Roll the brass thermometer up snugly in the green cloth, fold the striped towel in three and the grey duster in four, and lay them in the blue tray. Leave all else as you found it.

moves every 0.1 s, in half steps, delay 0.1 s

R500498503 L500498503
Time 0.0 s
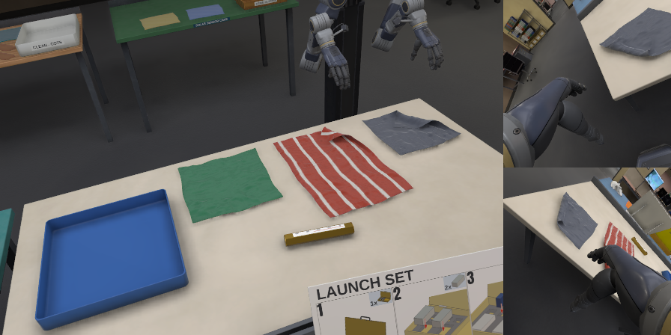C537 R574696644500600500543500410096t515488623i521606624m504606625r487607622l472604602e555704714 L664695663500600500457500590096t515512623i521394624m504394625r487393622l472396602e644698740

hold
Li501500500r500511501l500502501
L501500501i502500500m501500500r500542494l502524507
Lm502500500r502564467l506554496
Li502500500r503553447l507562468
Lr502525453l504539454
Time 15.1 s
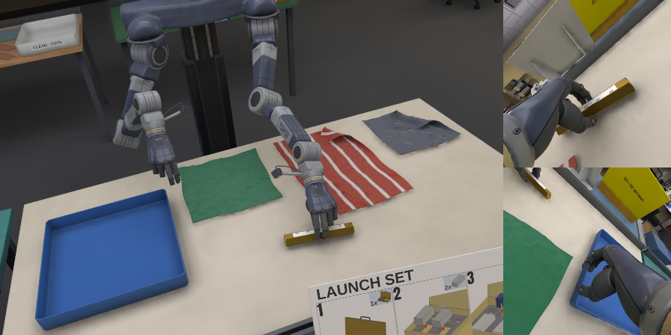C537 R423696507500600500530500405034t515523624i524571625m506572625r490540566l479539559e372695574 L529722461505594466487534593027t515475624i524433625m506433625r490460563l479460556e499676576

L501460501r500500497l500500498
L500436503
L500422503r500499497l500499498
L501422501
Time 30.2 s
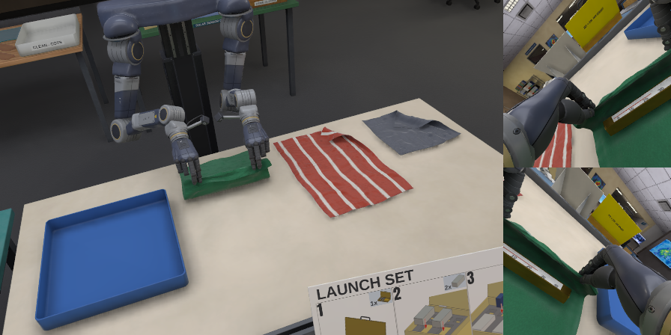C537 R438709516510593464534463414000t514540626i524549625m505551626r490543556l478542551e363704596 L487709529510593464486537592000t515461625i524450625m505451626r489457556l478458551e463706639

Re527514529
Re530514530
Re527510527
Re524508524
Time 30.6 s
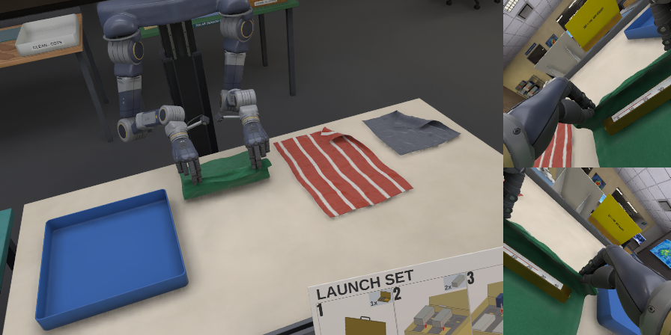C537 R438709516510593464534463414000t514540626i524549625m505551626r490543556l478542551e368706600 L487709529510593464486537592000t515461625i524450625m505451626r489457556l478458551e463706639

Re522506521
Re519506518
R497500503497500500500 L503500506
R494506520489500497500 L498506524489498497500
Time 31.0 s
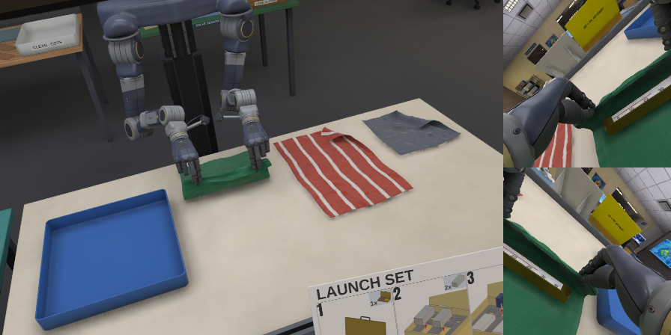C537 R438709516510593464534463414000t514540626i524549625m505551626r490543556l478542551e373707605 L487709529509593464486537592000t515461625i524450625m505451626r489457556l478458551e463706639

R486510538478500493500 L493510542476498492500
R485512549471500492500 L494510552469498490500
R485516549468500492500e520482642 L492512551468500492500
R485524543473500495500 L491522546475502493500e613474575
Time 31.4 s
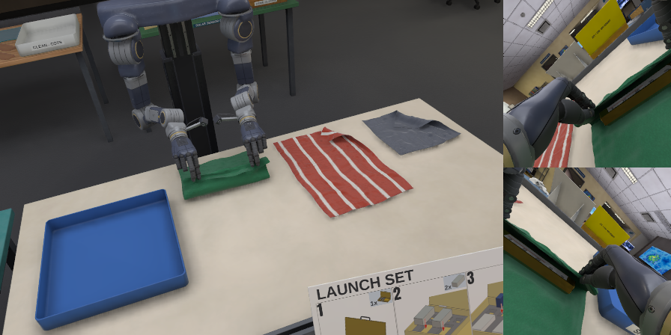C537 R436711524515585449532447422000t514540626i524549625m505551626r490543556l478542551e376708627 L485711537515584449487553584000t515461625i524450625m505451626r489457556l478458551e480708656

R486534538480500496500 L491532541482502495500e573474558
R485534530485502495500 L490532534485500495500e538478547
R488530528489500497500 L493530531487500495500
R492520518493500498500 L496518520493500498500
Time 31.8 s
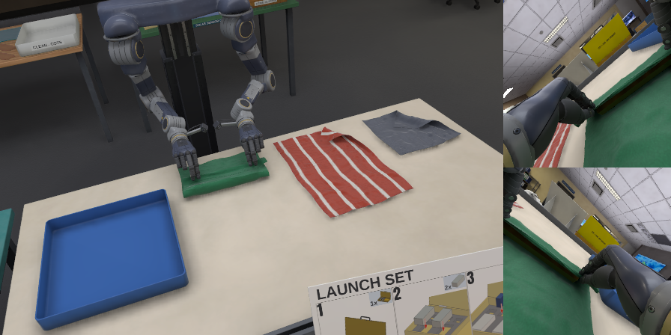C537 R434717531517576437530435430000t514540626i524549625m505551626r490543556l478542551e380701649 L483717545517576437491565575000t515461625i524450625m505451626r489457556l478458551e497703670

L500508508
hold
hold
R496500501 L501498504
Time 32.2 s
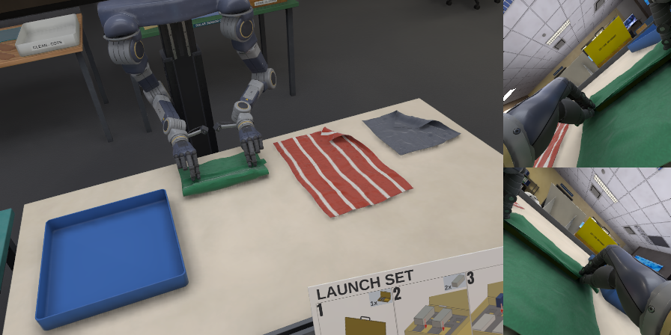C537 R434719533518574435530433431000t514540626i524549625m505551626r490543556l478542551e384698654 L482719546517575436491566574000t515461625i524450625m505451626r489457556l478458551e498702672

R496500504501500501500t502516495i498496498m501496497r500499502l500499501 Lt501487495i499502498m500503497r500501502l500501501
R496500504504500502500t501501498i500508501m501506499r500498506l501498505 L501496504503498500500t501500498i500492501m501492499r500501503l501502503
Rt500489499i500515501m501514500 L501496504t500510499i500487500m501484500r501502508l501502507
R496500501503500500500t500487498i501516500m500515500r500498507l501498507 L501496504503500500500t500512499i501484500m501483500r500501505l501501505
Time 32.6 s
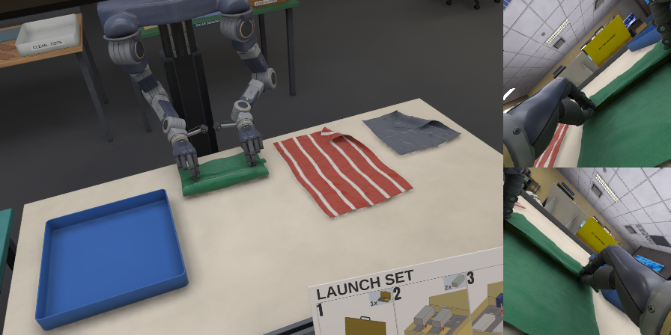C537 R433719534517575437530435430000t515540626i524552626m506553625r490541559l478540554e383699654 L482719547517575437490565575000t515461624i523448626m506448625r490458558l478460553e499702673

R497498503504500502500t500487498i500514499m500512500 L498496504504500502500t500512500i500486499
R499498501515500505500t500494499i500507499m500505500 L499498501515500505500t500505500i500492499m500495500r500500502l500500502
R499500499528500507500m500501500r500500502 L500498500527500508500m500499500
R501502499532500508500i500499500 L499500499532500508500r500500502
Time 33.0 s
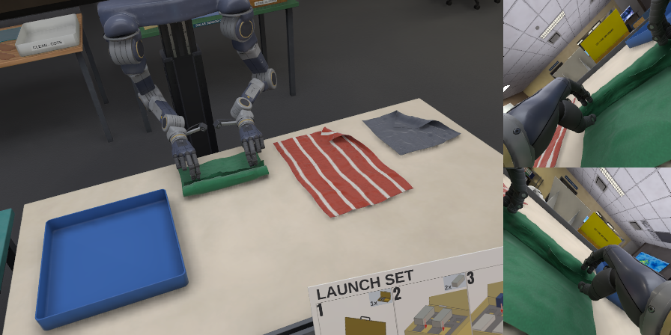C537 R433719534515581443531442425025t515527624i524567626m506567625r490540565l479539559e378700651 L483719547515581443488558580025t515473624i523433625m507433625r490459563l478461558e499702672

R501502499532500508500 L497502497532500508500i500501500r500500502l501500501
R500502500532500508500 L499502499532500508500
R500502500532500508500 L499502501532500508500r500501501
R500504500532500508500 L499504501532502508500r500501501
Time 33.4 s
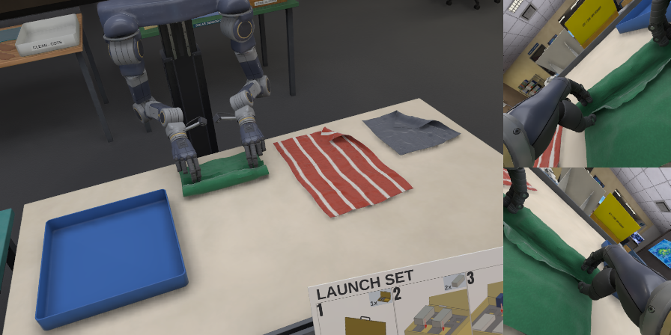C537 R433720534510593465534464413025t515527624i524566626m506567625r490540566l479539559e375706637 L483720547510593465485536592025t515473624i523434625m507433625r490459565l479461559e492706664

R499506501531500510500 L499506501531502507500
R497502506531500510500 L497500506531500507500
R497492511532500508500 L497492511529500508500e404496431
R493472522527500508500 L495472521525500507500e422490439
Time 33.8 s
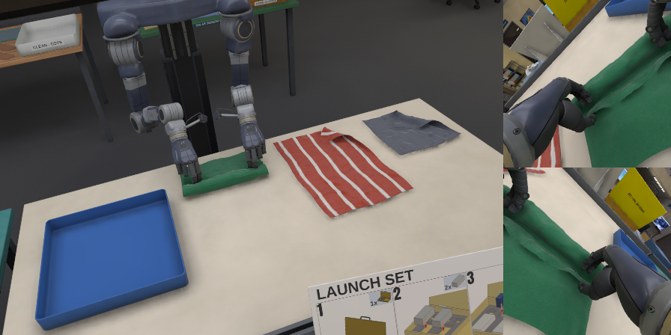C537 R433721535503599488536488408024t515527624i524566626m506567625r490540566l479539559e375708620 L482721549503599488484512598024t515473624i523434625m507433625r490460566l479461559e473708652

R490458531518500505500 L490458531520500504500e445486452
R493470522510500502500 L495468524510500502500
R498490510504500502500
R500498503
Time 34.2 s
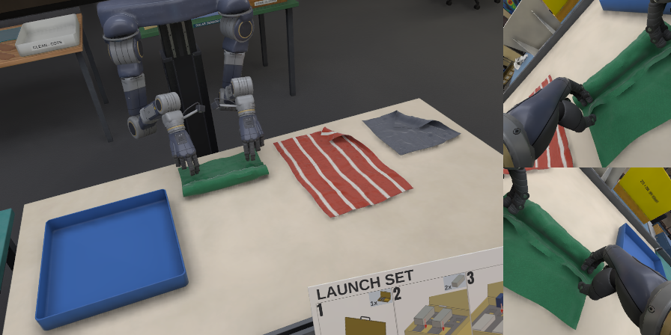C537 R431715540500600500536500407024t515527624i524566626m506567625r490540566l479539559e375708609 L481715554500600499484501599024t515473624i523434625m507433625r490460566l479461559e461706642

hold
hold
hold
hold
R497498500
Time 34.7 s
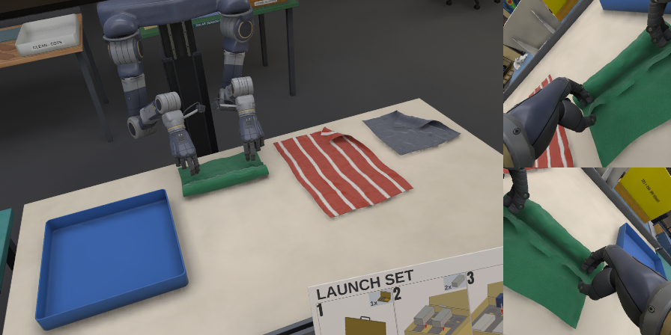C537 R431715540500600500536500407024t515527624i524566626m506567625r490540566l479539559e375708609 L481715554500600500484500599024t515473624i523434625m507433625r490460566l479461559e461706642

hold
hold
hold
R490498531500506500500t500492500i500509499m500509500 L493498534500494500500t500509500i500490500m500491500
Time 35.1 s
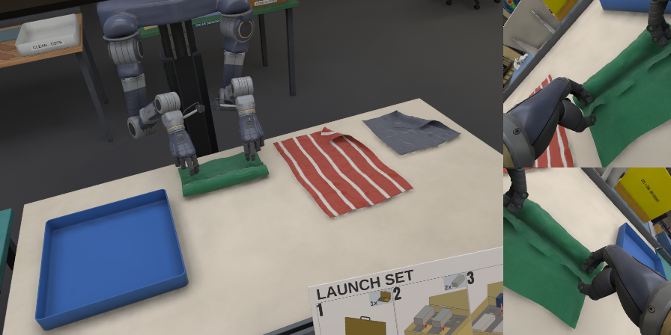C537 R431715540500600500536500407024t515527624i524566626m506567625r490540566l479539559e375708609 L481715554500600500484500599024t515473624i523434625m507433625r490460566l479461559e461706642

R481496559500512500500t500491500i500510499m500510500 L487498566500488500500t500510500
R477496570500514500500 L487496577500486500500m500492500
R477498564500512500500i500504500 L487496572501488501500
R486500538500508500500 L493498542501492501500
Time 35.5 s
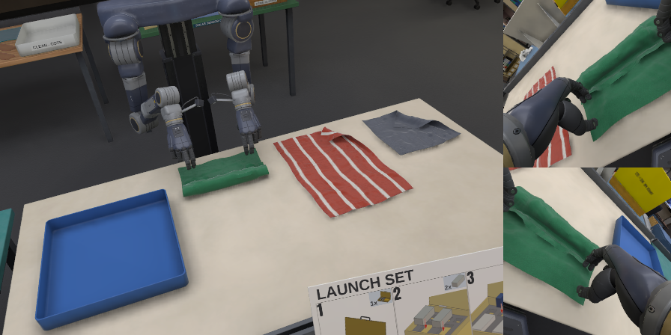C537 R427714552500600500528500404042t515518624i524575625m506576625r490540566l479539559e375708620 L478714567500600499476501597043t515482624i523425625m507424625r490460566l479461559e476708654

R497500511 L497500514
hold
hold
hold
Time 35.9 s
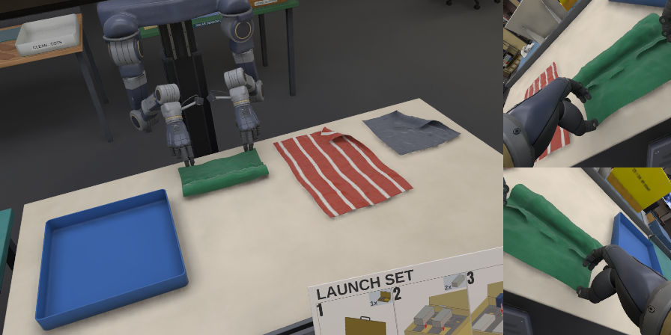C537 R426714554500600500526500403043t515518624i524576625m506577625r490540566l479539559e374708626 L478714570500600500474500596044t515483624i523424625m507424625r490460566l479461559e485707658

hold
hold
R500500503
hold
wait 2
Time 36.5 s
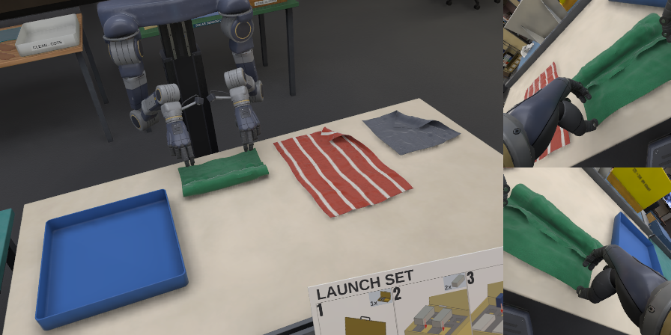C537 R426714555500600500526500403043t515518624i524576625m506577625r490540566l479539559e374708626 L478714570500600500474500596044t515483624i523424625m507424625r490460566l479461559e485708658

R499526501 L499526501
R500552500 L498552504
R500552500 L498554507
R500538500 L500538503500500500500
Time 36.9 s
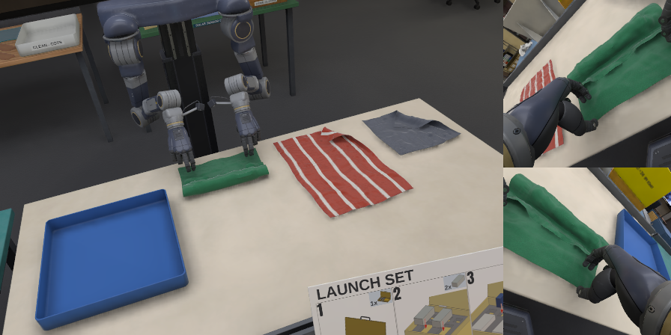C537 R426722554500600500526500403043t515518624i524576625m506577625r490540566l479539559e374707631 L477722570500600500474500596044t515483624i523424625m507424625r490460566l479461559e492706661

R500520500500500500500 L499520501
hold
Rm500500501
Li501499501
Rt500504501i500497501m500497501 Lt500496501i501503501m500503501
R500506500t500505500i500496500m500496500 L499506499t500495500i500504500m500504500
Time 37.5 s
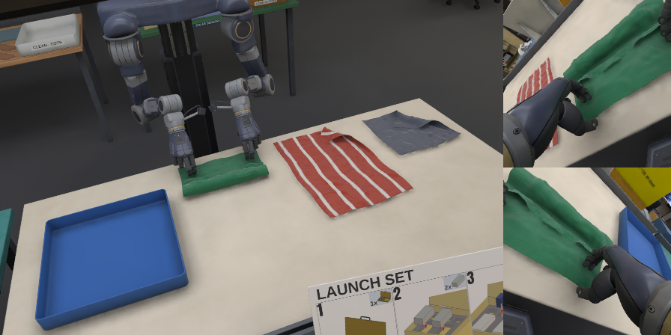C537 R426725554500600500526500404043t515518624i524576625m506576625r490540566l479539559e374706634 L477725570500600500473500596043t515482624i523424625m507424625r490460566l479461559e496705663

R500506497i500495500m500495500 L499508496i500505500m500505500
R500506494t500506500i500494500m500495500 L500508494t500494500i500506500m500505500
R502506493m500496500 L502508493i500505500m500505500
R500506494t500505500i500495500m500496500 L502508493i500505500m500505500
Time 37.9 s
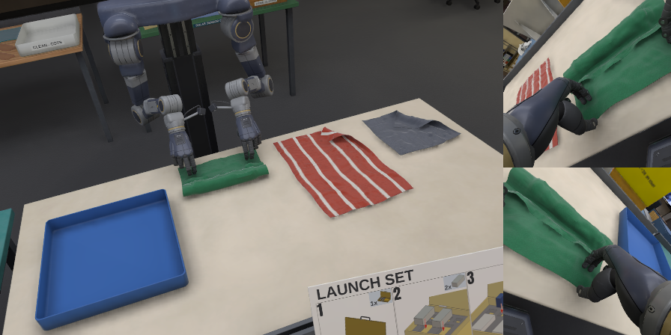C537 R426724554500600500526500404036t515520624i524571625m506571625r490540566l479539559e374707633 L477724570500600500473500596036t515480624i523429625m507429625r490460566l479461559e495705663

R500506494t500506500i500494500m500495500 L503508494t500494500i500506500m500505500
R502506493t500507499 L503508494t501492499m500505500
R502506493i499494500m500495500 L502508493i500506500m500505500
R500506494t500507499i499494499m500495500 L502508493t501492499i500506500m500505500
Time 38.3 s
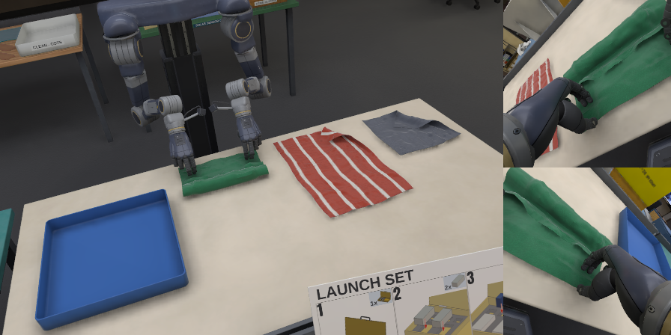C537 R426724552500600500526500403028t515522625i524565626m506566625r490540566l479539559e374707631 L478724569499600500474500596029t514479625i524435626m507435625r490460566l479461559e493706662

R502506496i500495500m500495500 L503508494t500494500i500505500m500505500
R502506496t500504500i500495500m500496500 L502508496i500505500m500505500
R502506496t500505500i500496500m500496500 L502508496t500495500i500505500m500505500
R500506494i500495500m500496500 L503508494t500494500i500505500m500505500
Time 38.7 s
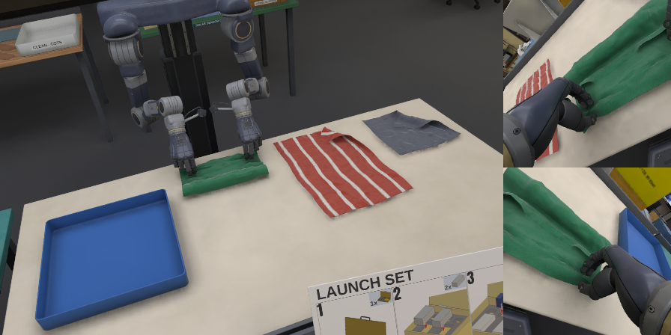C537 R427724551500600500526500403017t515527624i524559625m506560625r490540566l479539559e374707630 L478724567499600500474500596017t515473625i524441626m507441625r490460566l479461559e491706661

R500506494t500505500i500495500m500496500 L503508492t500492500i500506500m500505500
R502506493t500506500i500495500m500495500 L503508492t500492499i500506500m500505500
Rt500506500i500495500m500495500 Lt500490499i500506499m500505500
R502506496t500507499i500495499m500495500 L503508494t500489499i500506499m500505500
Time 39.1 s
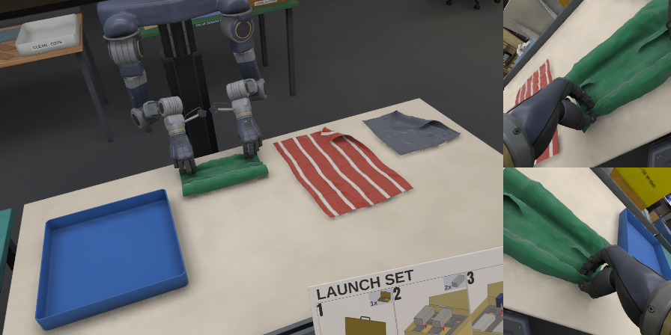C537 R427724550500600500526500403009t515530625i524554626m506555625r490540566l479539559e374707628 L478724566499600500474499596009t515471626i524447626m507447625r490460566l479461559e488707659

Rt500508499i500494499m500495500 Lm500505500
Rt501508499m500495500 Lt500491499
Rm500496500 Lt501490499
R500506500t501507500 Lt501489499
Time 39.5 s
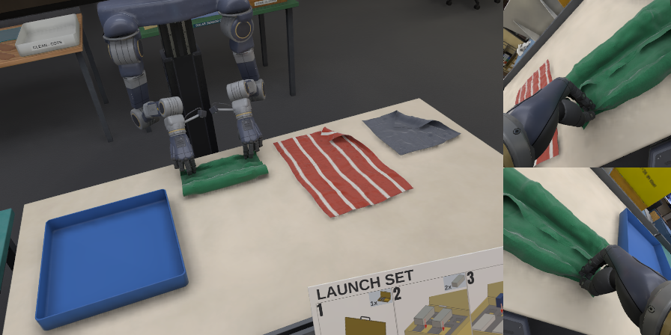C537 R427724549500600500526500404000t514535625i524548625m506549625r490540566l479539559e374708627 L478724565499600500474500596000t514466626i524453625m507452626r490460566l479461559e487707659

L503510500t501489497i499503499m499504498
Rt500505499i499498499m500498499 Lt502483494i498505498m499507496r500500497l500500498
Rt501512496i498495498m499494497r500500499l500500499 Lt502478492i497507497m498509495
Rt502517494i497492497m499492496r500500497l501500497 Lr500500497l501500497
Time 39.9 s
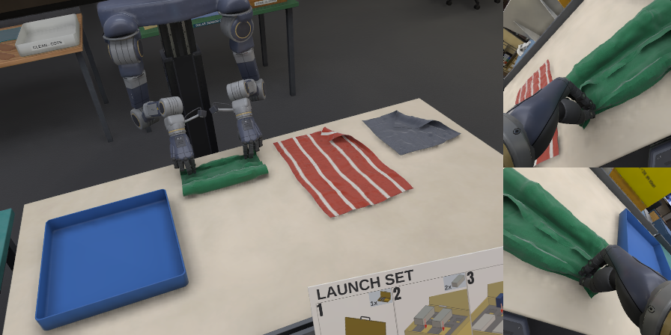C537 R427724549500600500526500403000t515536626i525548625m507549626r490540566l479539559e374708627 L478724565499600500474500596000t515465626i524453625m507452626r490460566l479461559e487707659

R500508500t502519493m499491495 Lr500500497
Ri497492497r500500497 Lr500500497l501499498
Rr500500497l501500497 Li498508497r500500497l500500498
Rm497492496 Lr500500497l500500498
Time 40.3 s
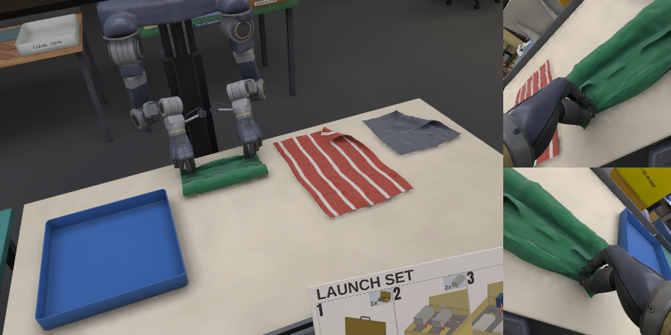C537 R427724549500600500526500403000t515536625i525547625m508548626r490540563l479539557e374708627 L478724565499600500474500596000t515464626i523452625m505453626r490460562l479461556e487707659

Rr500500497 Ll500500498
Rr500501497l500500498 Lr500499497l500499498
Ll500499498
Rr500501498l500501498
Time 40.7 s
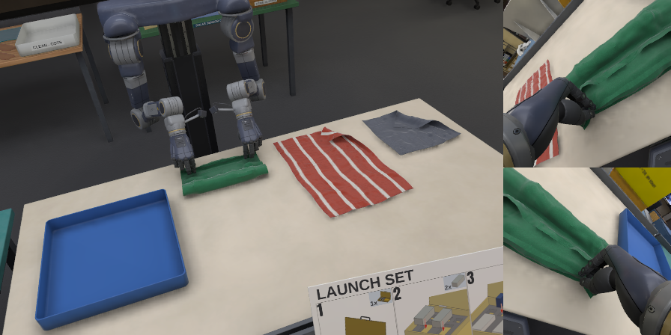C537 R427724549500600500526500404000t514537625i525547625m505547625r490540560l479539554e374708627 L479724565499600500474500596000t515464626i524453624m505453626r490460559l479460553e487707659

R502498493501500501500r500501498 L503500492501500499500r499499499l500499499
R505484485503500503500 L506486480503500500500l500499499
R507466475504500502500r500501499l500501499 L510468469506500500500r500499499
R507452469506500500500r500501499 L510454461506500500500r500499499
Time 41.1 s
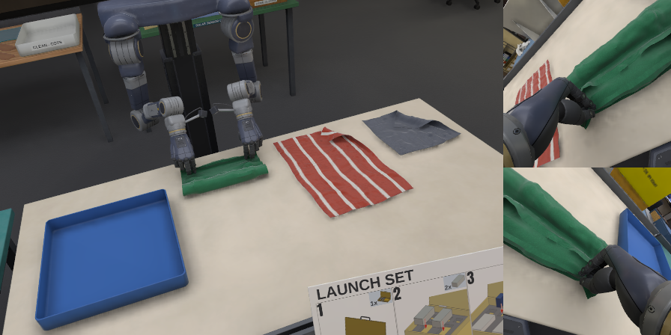C537 R428723548499600501526502404000t515537625i525547625m505547625r490541557l479540552e374708623 L479723563499600501474498596000t515463626i524453624m505453626r490459557l478459552e481708656

R506450468507500502500 L509450462506500500500
R507456472507500502500r499501499l500501500 L510454466506500500500r500499499
R506470483r499501499 L509470478
L505488493
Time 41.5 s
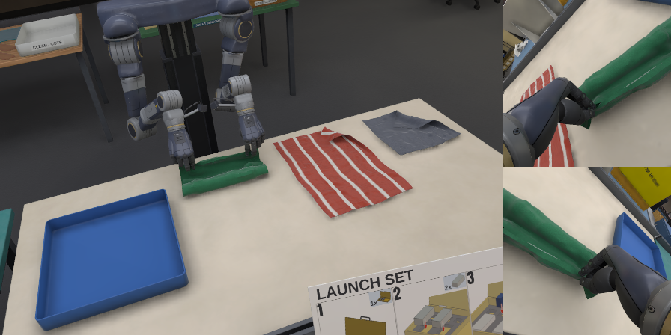C537 R429713541498600506526507404000t515537625i525547625m505547625r490542556l479541551e376707603 L481713555498600506474493596000t515463626i524453624m505453626r490458556l478458551e456704637

hold
hold
hold
R499500499 L500500500
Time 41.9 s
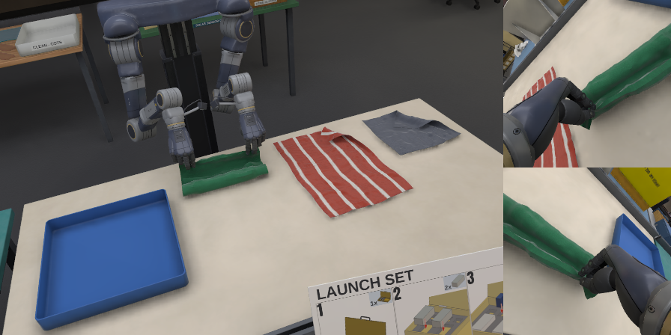C537 R430712540498600507526507404000t515537625i525547625m505547625r490543556l478541551e376706601 L482712554499600507474493596000t515463626i524453624m505453626r490457556l478458551e455703634

R502494493501500501500 L503494494501500501500
R507476475504500502500 L508476476506500503500
R512460454510500502500 L512460454511500503500
R518458431514500503500 L518458431514500503500
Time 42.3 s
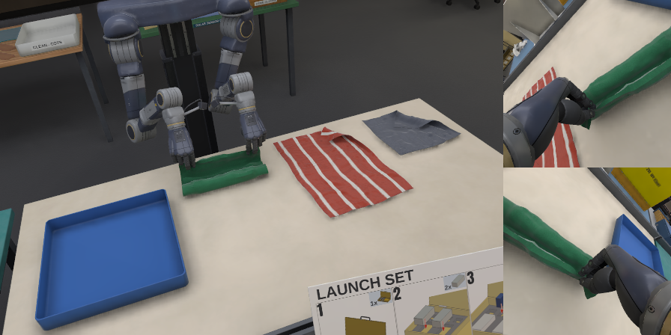C537 R431709538497600508526509404000t515537625i525547625m505547625r490543556l478541551e377705596 L483710552497600508474491596000t515463626i524453624m505453626r490457556l478458551e452701629

R523468419518500505500 L523468419517500504500e488428383
R523496416520500506500 L526496416518500505500
R522528423518500505500 L523528422518500505500
R517556438517500504500e510474466 L520556439515500505500
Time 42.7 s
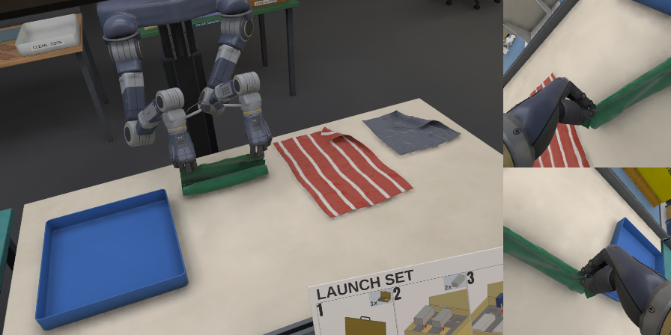C537 R435704521494597522525522406000t515537625i525547625m505547625r490543556l478541551e383694574 L487704535494597522474477594000t515463626i524453625m505453626r490457556l478458551e449686604

R512568454513500502500e505484482 L512568457511500503500
R507562469507500502500 L507562472507500502500
R504544483504500502500 L504544483504500502500
R500522494 L502524496
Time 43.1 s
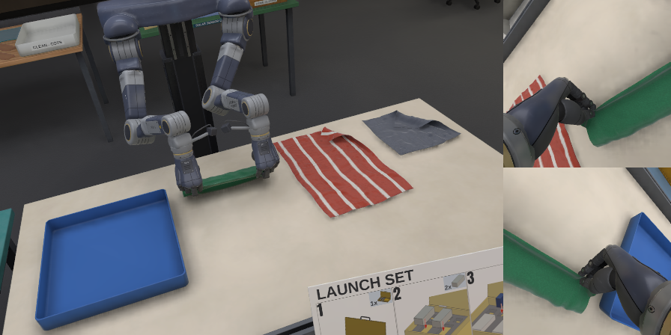C537 R438716510491594532525533409000t515537625i525547625m505547625r490543556l478541551e385690569 L490716524491594532475467591000t515463626i524453625m505453626r490457556l478458551e455681597

hold
hold
hold
R500502500t502517494i497494497m501494496 L500500500t501481493i497505498m501506496
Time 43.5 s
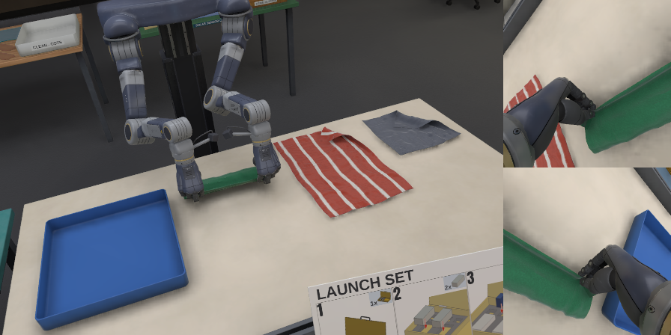C537 R438719509491594533525534409000t515537625i525547625m505547625r490543556l478541551e386690569 L490719523491594533476466591000t515463626i524453625m505453626r490457556l478458551e456682596

Rt501504498i500507502m501507500r500499502l500500501 L501502499t501495497i500493501m502494499r500501502l500501501
R500500500t500485500i501523502m502525501r500499504l501499503 Lt500515499i502477502m502478501r500502506l501501503
R500500500t500473500i501534501m500534500r500498508l501498507 L500500500t499527499i500468500m500470500l501502507
R500502500t499472500i501527499 L500500500t499528500i499470499m499474500
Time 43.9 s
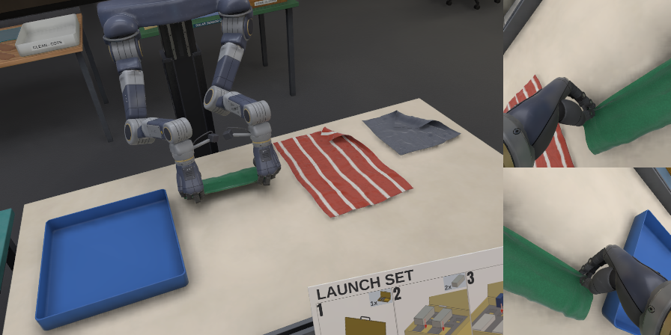C537 R438720509491594533525534409002t516537624i525555627m506555626r490542558l478541552e386690569 L491720522491594533476466591001t516463624i525447627m507446625r490459558l478459552e456682596

Rt500484499i498516498m499516499 L500502500t500517499i498483498m499482499r500500502
R501502501i498506499r500500502l500500502 L500502500i499492499r500500502l500500502
R503502497r500500502 L500502497t500501500i500498500r500500502l500500502
R506500483493500498500l500500501 L505500485493500498500r500500502
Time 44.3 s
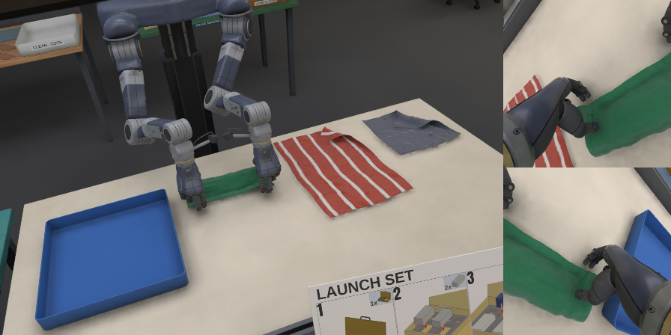C537 R438720508491594533525534409056t515511624i524582625m506583625r490541564l479539558e386690569 L491720522491594533476466591057t515490624i524418625m506418625r490459563l479461558e456681596

R508498471486500497500 L508498471486500497500r500500502
R510488466483500496500 L510488466483500496500r500500502
R510474469482500495500 L510472469482500495500
R505456487 L505456487
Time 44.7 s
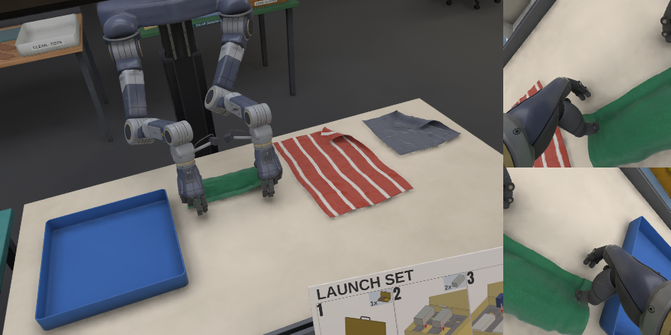C537 R440720502493597525525526407058t515510624i524583626m506584625r490540566l478539559e386689568 L492720516493597525475474593058t515490624i524417626m506417625r490459565l479461560e457681595

R498448507496500498500 L498450507
R498464510 L497466511
Le493492495
hold
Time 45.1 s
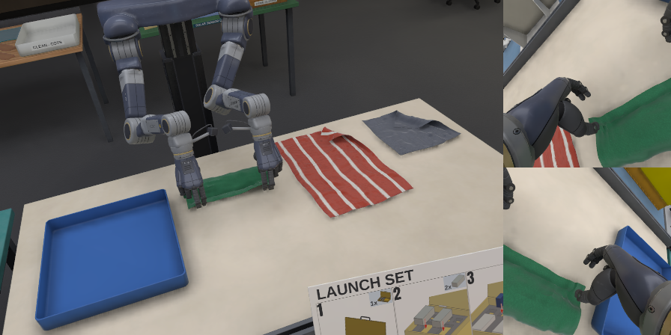C537 R440711501495598520526520406058t515510624i524583626m506584625r490540566l478539559e386688566 L492711515494598520475479594058t515490624i524417626m506416625r490459566l479461560e457680594

L500500500500500500500
hold
hold
L500496503
